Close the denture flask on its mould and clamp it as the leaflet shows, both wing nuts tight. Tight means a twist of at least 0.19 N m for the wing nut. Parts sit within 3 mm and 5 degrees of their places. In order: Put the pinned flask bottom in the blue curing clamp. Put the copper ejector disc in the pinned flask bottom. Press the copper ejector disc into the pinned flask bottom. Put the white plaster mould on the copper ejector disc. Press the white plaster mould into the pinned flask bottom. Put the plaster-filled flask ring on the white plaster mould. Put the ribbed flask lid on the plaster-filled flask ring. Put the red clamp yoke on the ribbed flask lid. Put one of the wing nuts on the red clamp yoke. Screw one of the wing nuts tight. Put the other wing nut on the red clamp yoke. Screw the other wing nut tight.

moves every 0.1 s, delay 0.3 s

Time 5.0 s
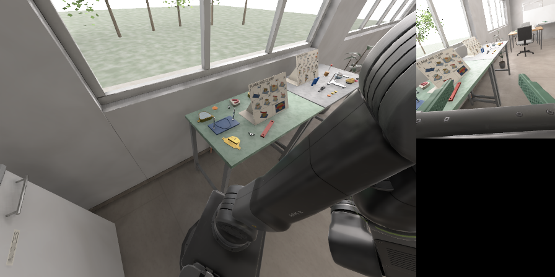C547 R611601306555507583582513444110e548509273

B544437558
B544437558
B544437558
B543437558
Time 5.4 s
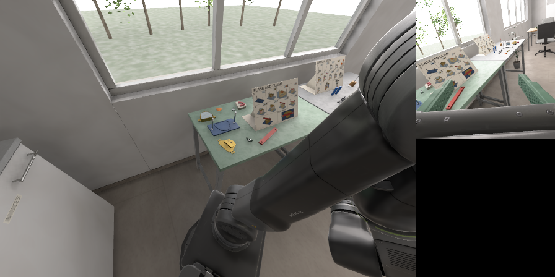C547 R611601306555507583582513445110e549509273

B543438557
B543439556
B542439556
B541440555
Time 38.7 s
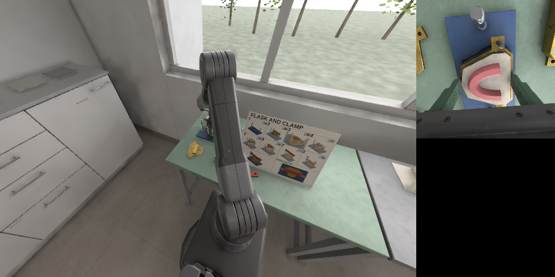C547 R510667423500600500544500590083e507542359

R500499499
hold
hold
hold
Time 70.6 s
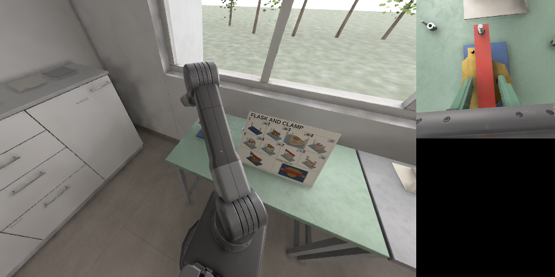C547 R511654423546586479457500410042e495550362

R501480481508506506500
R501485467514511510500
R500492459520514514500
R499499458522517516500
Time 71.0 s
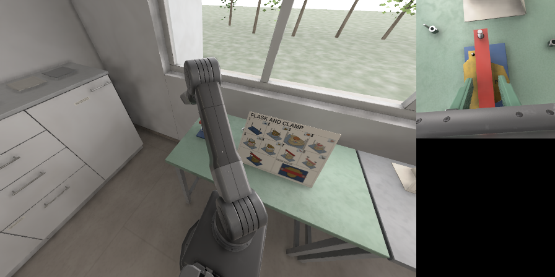C547 R511649420541589482453503412042e497543356

R499504459521519517500
R500506459519522517500
R501510456513525514500
R502513453505527511500
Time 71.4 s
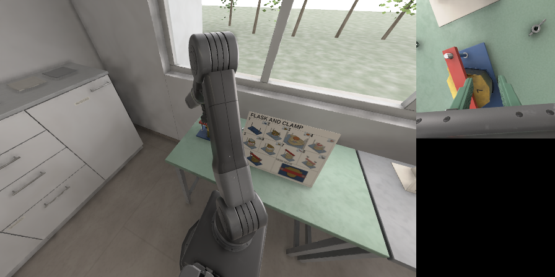C547 R510648403519598503432516429042e505525337

R503518452498528508500
R503521453493528506500
R502527458492525505500
R501530466494521505500
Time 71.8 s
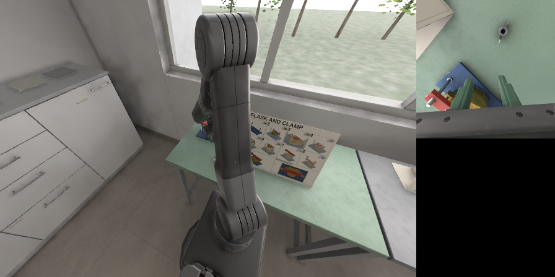C547 R511654384505599510408509463042e508519327

R501527479497514504500
R501520490499507502500
R501511496500502501500
hold
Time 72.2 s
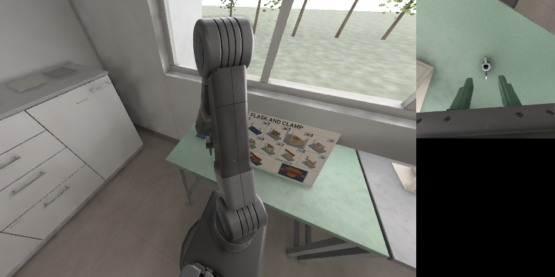C547 R511666370500600501400500493042e507522333

hold
hold
R500508500
R499517500499499499500
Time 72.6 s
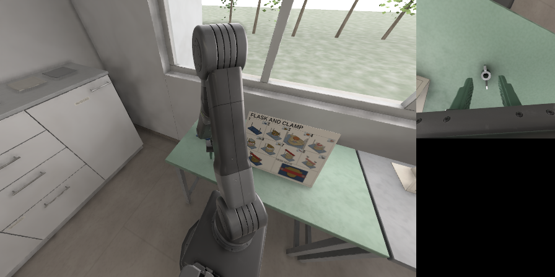C547 R511669369499600501400499495042e506524336

R499521500
R500518499
R501510498
hold
hold
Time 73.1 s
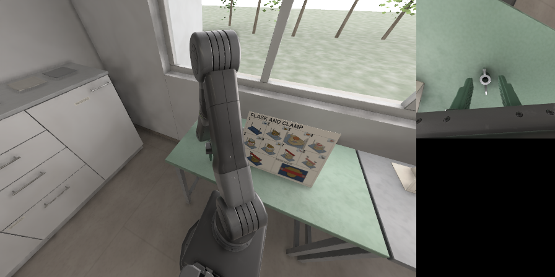C547 R511676369500600499400500494042e503529343

R501499499500500500460
R501500499500500500460
R500500500500500500460
hold
R501499499500500500469
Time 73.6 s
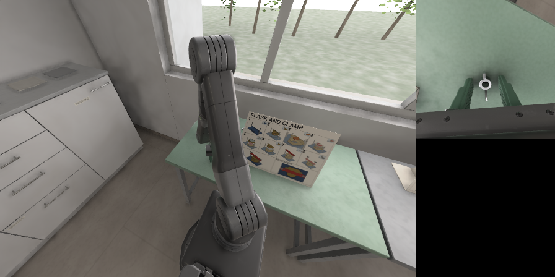C547 R511677369500600500400500494042e503530344

hold
hold
hold
hold
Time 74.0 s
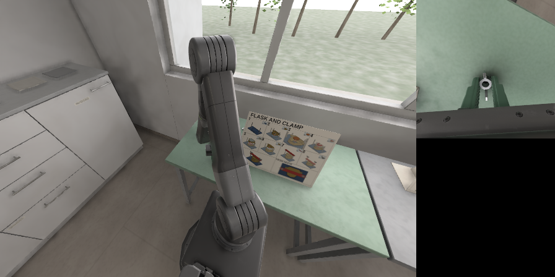C547 R511677369500600499400500494019e503530344

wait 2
R500489500501499500500
R499477501502496501500
R498465507504491501500
R495458516506487501500
R491456527509483502500
R489460534511480502500
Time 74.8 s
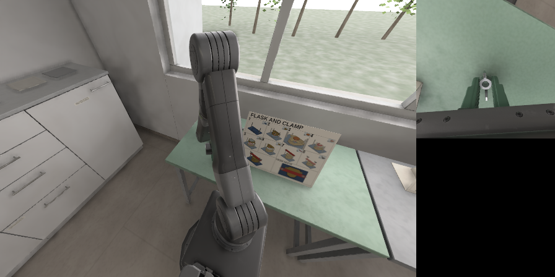C547 R511671370499600501401500489019e506524336

R487465541512478501500
R485470545511477500500
R484475547507477498500
R484479548503477495500
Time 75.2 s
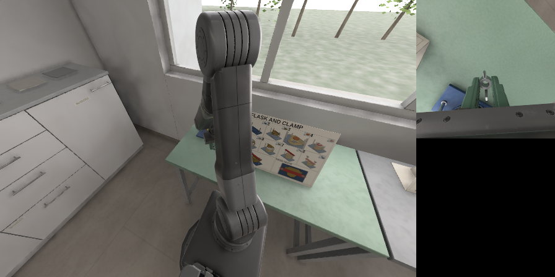C547 R507653382495599515407501463019e510517324

R485484548497477494500
R485487547493477493500
R485491548490479494500
R484495547490480494500
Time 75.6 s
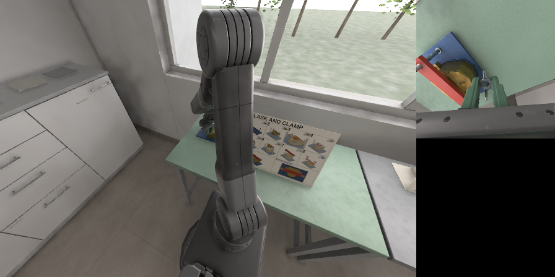C547 R500643403493598520425508434019e508520329

R485502545492483496500
R486508540495486498500
R492513526498492499500
R497515511
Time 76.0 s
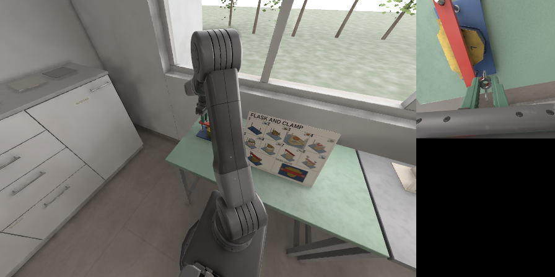C547 R493640423499600504450503413019e502532346

R499509502
hold
hold
hold
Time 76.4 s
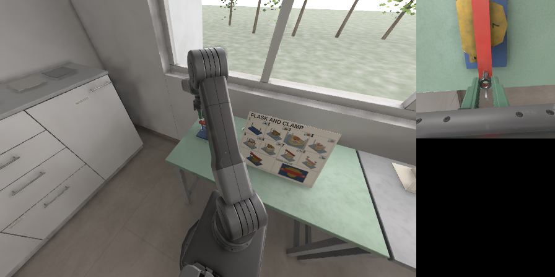C547 R490646433500600500459500409019e500540354

R501500499
R501502499
R501504498499500500500
R500505498
R500505499
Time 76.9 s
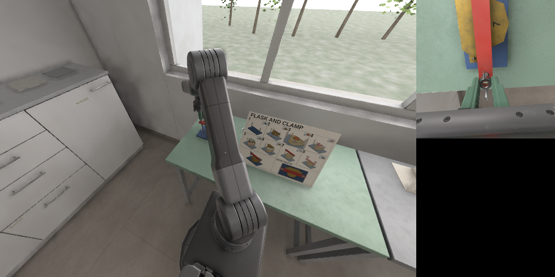C547 R490647433500600501459501409019e500540354

R500505499
R501505499
R501505498
R501504498
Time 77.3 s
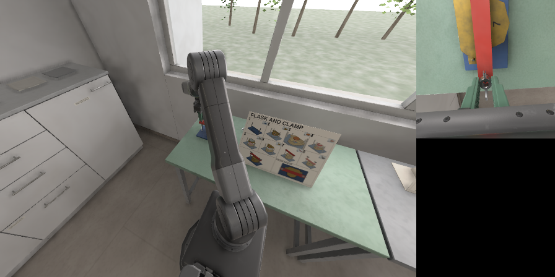C547 R490649433500600500459500409019e499541355

hold
hold
R501501498500522500500
R501501498500544500500
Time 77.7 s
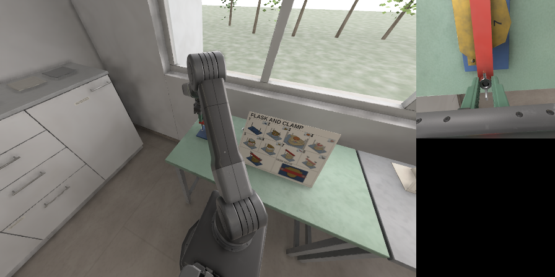C547 R490651433500600500459500409019e499542356

R501501498500554500500
R501501498500555500500
R501501498500554500500
R501501498500554500500
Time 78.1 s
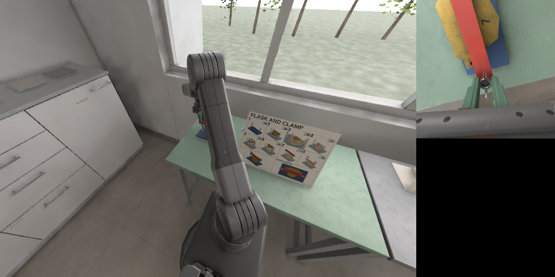C547 R490651433500600500433500426019e499542356

R501501498500555500500
R501501498500555500500
R501501498500555500500
R500501498500551500517
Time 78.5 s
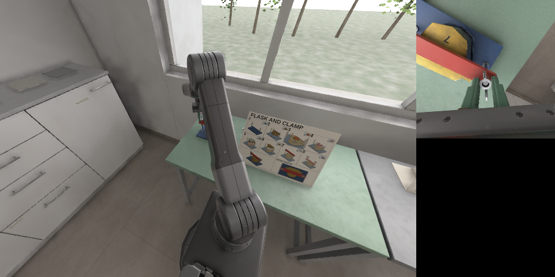C547 R490651433500600500400500506019e499542356

R500501498500532500500
R500501498500512500500
hold
R501497499
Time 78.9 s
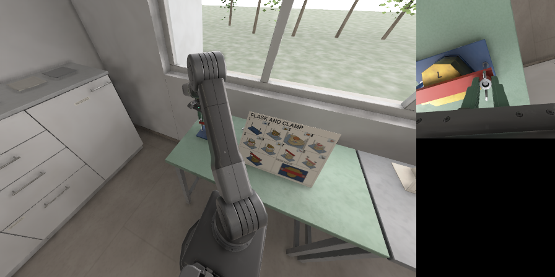C547 R490651433500600500431500572019e499542356

R501492499
R501486499
R500484498
R500486498
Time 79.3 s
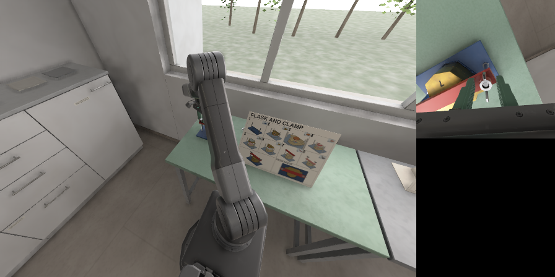C547 R490651433500600500434500575036e499541356

R500491499
hold
hold
hold
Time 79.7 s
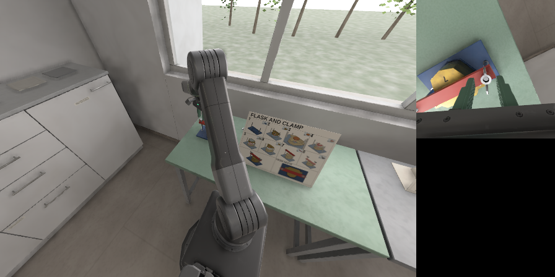C547 R490646433500600500434500575036e500539354

R506499493500500500464
R510500487500499500500
R511500487500492500500
R508502490500485500500
R504504494500482500500
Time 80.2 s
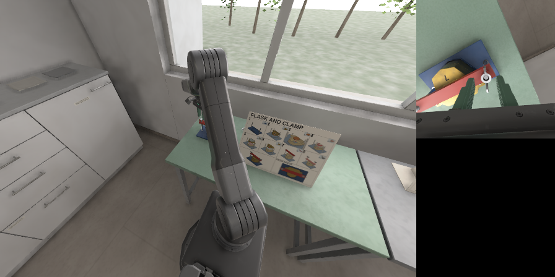C547 R491645432500600500434500575036e500539353

R500506496500481500500
R493504496500481500500
R485503493499480500500
R478503494498480500500
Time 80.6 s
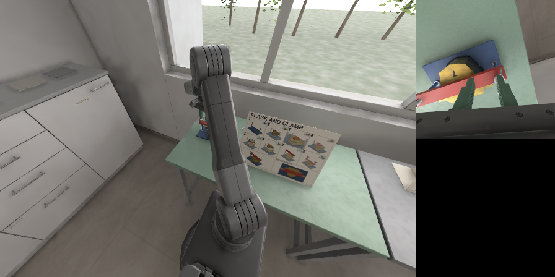C547 R494647429500600500419500559036e502537352

R477499508500481500500
R484499521500481500500
R496500527500481500500
R513500524500481501500
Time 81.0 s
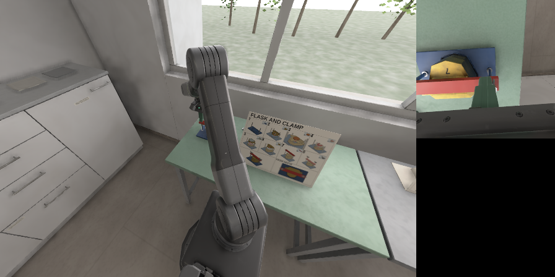C547 R487648429500600500406500534000e498539353

R524499515501481501500
R528499499501481500500
R526499486501481500500
R514499475500481500500
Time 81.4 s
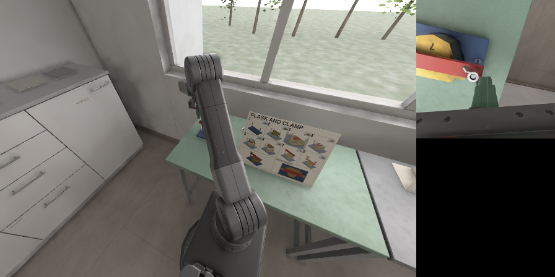C547 R488648438500600499400500506000e499544358

R499499471500481500500
R484499476500480499500
R474499488500481499500
R473500504500481500500
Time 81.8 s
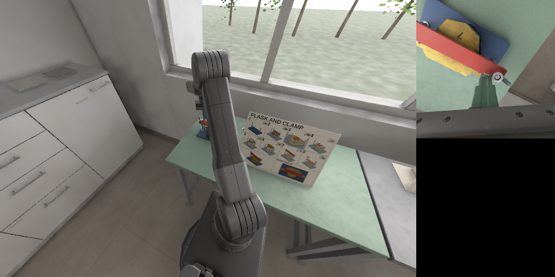C547 R495648432499600499402499478000e502538353

R479499518500481501500
R494500525500481501500
R507500526501481501500
R522499516501481500500
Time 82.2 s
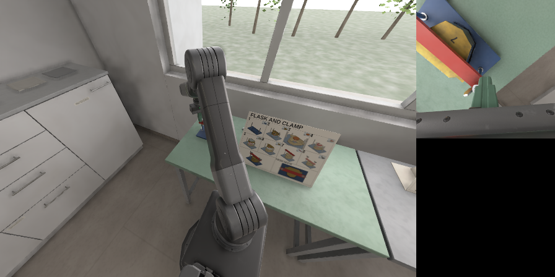C547 R486648430500600500413500451000e497540354

R529499504501481500500
R527499488500481500500
R518499477500481500500
R503499472500481500500
